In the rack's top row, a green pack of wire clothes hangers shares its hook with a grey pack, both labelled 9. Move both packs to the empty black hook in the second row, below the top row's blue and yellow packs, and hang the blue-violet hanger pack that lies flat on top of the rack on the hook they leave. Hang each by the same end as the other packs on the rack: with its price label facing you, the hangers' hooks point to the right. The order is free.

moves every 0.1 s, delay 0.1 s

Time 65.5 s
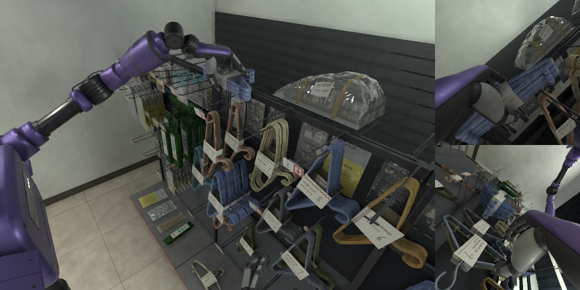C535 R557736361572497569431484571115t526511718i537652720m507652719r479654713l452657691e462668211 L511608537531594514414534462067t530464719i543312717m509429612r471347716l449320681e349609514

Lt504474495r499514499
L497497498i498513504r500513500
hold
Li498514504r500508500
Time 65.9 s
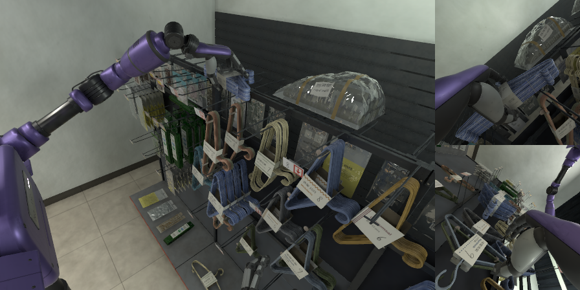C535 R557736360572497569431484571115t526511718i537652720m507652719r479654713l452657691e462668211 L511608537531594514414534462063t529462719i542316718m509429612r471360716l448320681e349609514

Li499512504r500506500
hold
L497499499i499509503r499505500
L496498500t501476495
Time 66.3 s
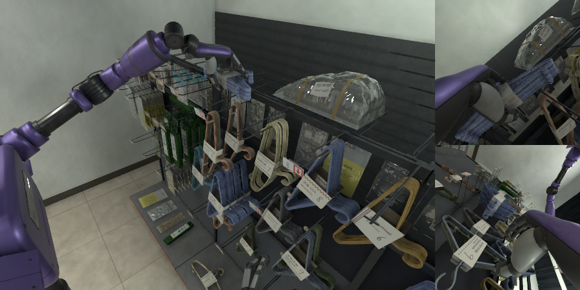C535 R557736360572497569431484571115t526511718i537652720m507652719r479654713l452657691e462668211 L511608537531594514414534462060t530460719i542319719m509429612r471361717l448320681e349609514

hold
hold
hold
hold
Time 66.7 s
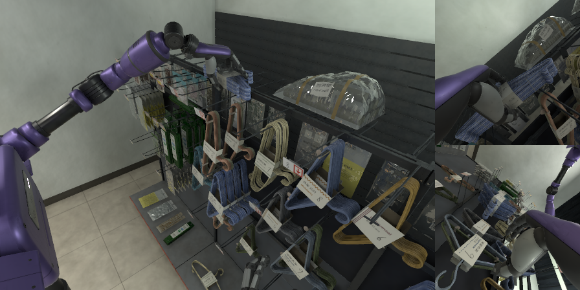C535 R557736361572497569431484571115t526511718i537652720m507652719r479654713l452657691e462668211 L510608537531594514414534462060t530460719i542318719m509429612r471361717l447320681e349609514

hold
hold
hold
hold
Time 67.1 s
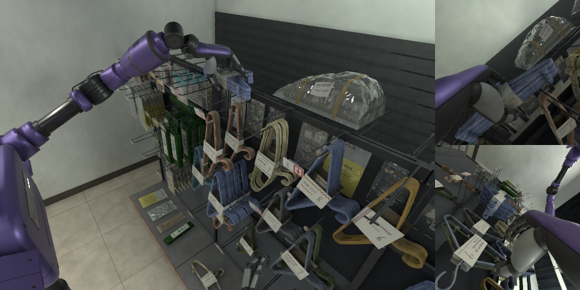C535 R557736361572497569431484571115t526511718i537652720m507652719r479654713l452657691e462668211 L510608537531594514414534462060t529460719i542318719m509429612r471361717l447320681e348609514

hold
L495492496
L492485494
L485476489
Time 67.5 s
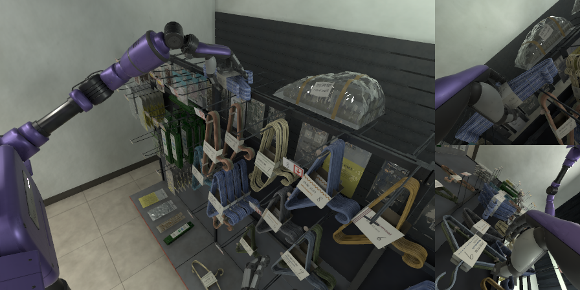C535 R557736361572498569431484571115t526511718i537652720m507652719r479654713l452657691e461668211 L510608537530594514414534462060t529460719i542318719m509429612r471361717l447320681e348608514

L479472484
L478472483
L480478486
L488488492
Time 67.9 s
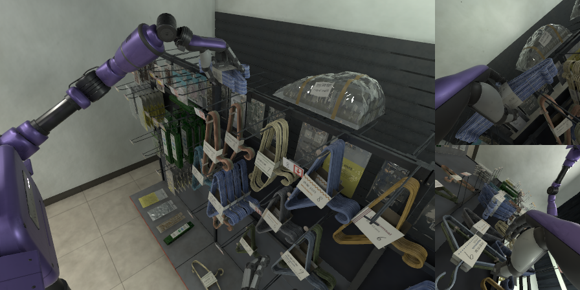C535 R557736361572497570431484571115t526511718i537652720m507652719r479654713l452657691e462668211 L505599533531594514414534462060t529460719i542318719m509429612r471361717l447320681e345604515

L496496497
hold
hold
hold
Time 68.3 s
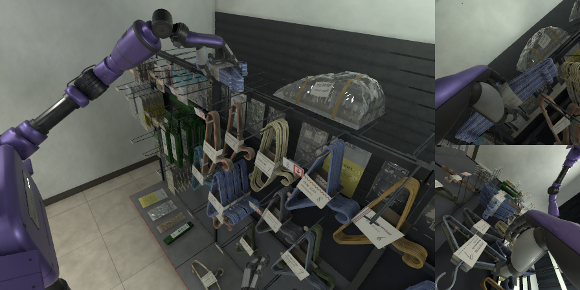C535 R558736361572498569431484571115t526511718i537652720m507652719r479654713l452657691e462668211 L502596531531594514414534462060t529460719i542318719m509429612r471361717l447320681e344603515

hold
L489491495502502499500
L482486493505506499500e498500502
L470479491507510499500e490499510
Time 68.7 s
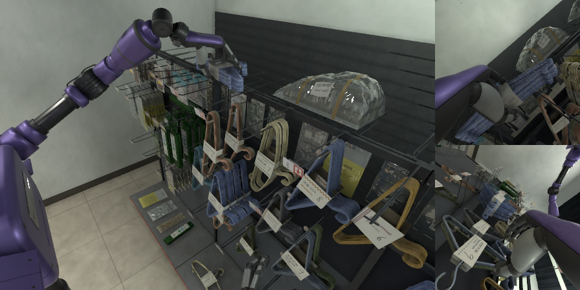C535 R557736360572498569431484571115t526511718i537652720m507652719r479654713l452657691e461668211 L500595530531594515414534463060t529460719i542318719m509429612r471361717l447320681e343603516

L460473489508513499500e485501515
L454472487509515499500e481505519
L453475488509516499500e480507520
L455482490508516499500e480512521
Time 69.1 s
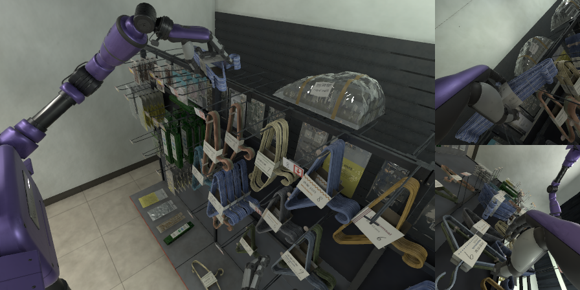C535 R558736361572497570431484571115t526511718i537652720m507652719r479654713l452657691e462668211 L489587527536591521410540480060t529460719i542318719m509429612r471361717l447320681e331602527

L456488492508516498500e480518523
L457493493508516498500e479522523
L455497494507516497500e477525524
L454503494506515497500
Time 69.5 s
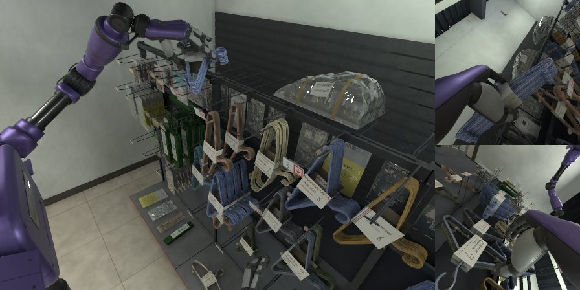C535 R558736361572497570431484571115t526511718i537652720m507652719r479654713l452657691e462668211 L469580523548583527412546511060t530460719i542318719m509429612r471361717l447320681e315609540

L455509495506515496500
L459515495507515496500
L463520497507515496500
L465524497507515496500
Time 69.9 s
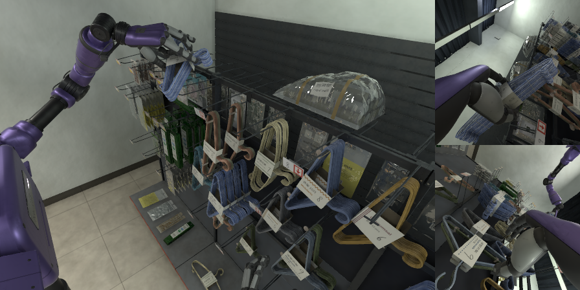C535 R557736360572497570431484571115t526511718i537652720m507652719r479654713l452657691e462668211 L452583520562574527422551536060t529460719i542318719m509429612r471361717l447320681e298623552

L464528497508514496500
L464533496509513496500e471542513
L466536495509513496500e471541510
L470539496510513497500e475542507
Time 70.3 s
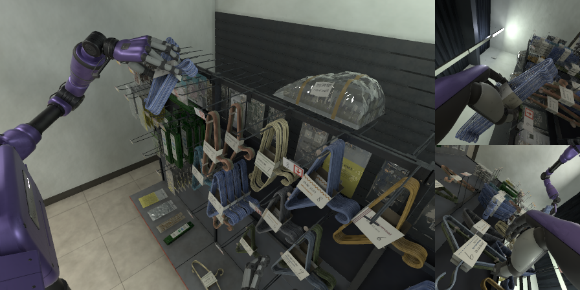C535 R557736361572497570431484571115t526511718i537652720m507652719r479654713l452657691e462668211 L438595518574563524438551559060t530460719i542318719m509429612r471361717l447320681e280641560

L473542497512512497500e477538504
L477544497513510498500
L479544497513509498500
L481546497514508499500
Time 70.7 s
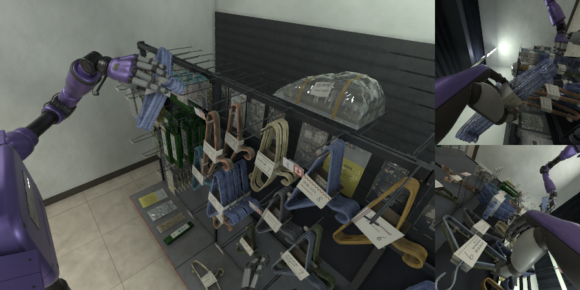C535 R557736361572498570431484571115t526511718i537652720m507652719r479654713l452657691e462668211 L428612517584550522454543578060t530460719i542318719m509429612r471361717l447320681e262658562

L484547499515507499500
L488547501516506499500e487524498
L490549503517506499500e489522497
L493551505517505499500e492523496
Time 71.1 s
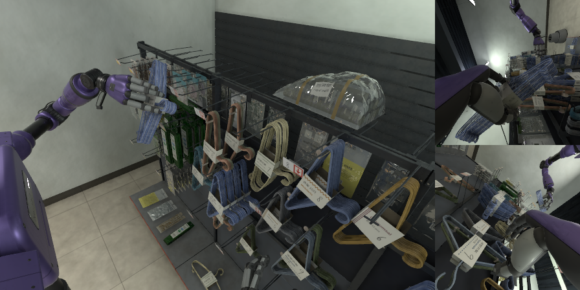C535 R557736361572497570431485571115t526511718i537652720m507652719r479654713l452657691e462668211 L422628516588540523464528589060t530460719i542318719m509429612r471361717l447320681e248669561

L495552507516504498500e491523496
L497554509516504498500e492523496
L499555510517503498500
L501551511516503497500
